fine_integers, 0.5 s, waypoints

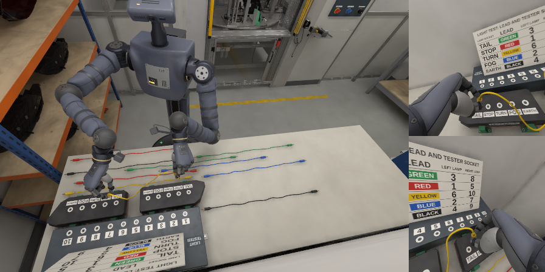R 683 22 203, 15 25 -96, 92 -38 4, 2, tips 15 35 124, 16 58 126, 7 45 64, -10 43 56, -22 41 51. L 530 238 202, 33 -13 -94, -73 -67 -16, 1, tips 14 -36 124, 16 -59 126, 7 -45 63, -11 -43 56, -22 -42 51. Base. Camera 836 398 908, -60 -11 -79, -26 96 6
68263,2197,20282,-24748,-16713,-4023,153,1474,3507,12418,1597,5797,12570,664,4522,6367,-997,4313,5620,-2168,4144,5143,53037,23822,20174,-27978,12699,-5572,118,1384,-3603,12431,1564,-5907,12560,668,-4535,6340,-1050,-4273,5632,-2176,-4169,5132,0,0,0

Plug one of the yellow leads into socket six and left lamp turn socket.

71527,6267,19436,-23076,-14802,-7056,16,1571,4464,12114,1788,4895,12267,648,4471,6308,-994,4271,5638,-2128,4142,5174,50914,20589,19531,-29972,10143,-9381,0,1500,-4397,12212,1689,-5112,12330,651,-4505,6284,-1068,-4281,5597,-2124,-4083,5124,9,0,2
